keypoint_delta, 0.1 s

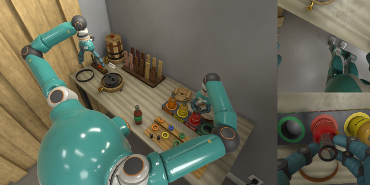R 313 756 563, -3 100 1, -71 -2 70, 17, tips 0 -15 145, 12 22 147, -12 17 147. L -307 554 788, 0 100 0, 94 0 -33, 126, tips 0 75 145, 12 -74 147, -12 -74 147. Base. Camera 1726, -4 72 69, 100 5 0

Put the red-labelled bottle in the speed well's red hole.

R500499500504500496496500504t500496500i500504500m500504500 L500500500
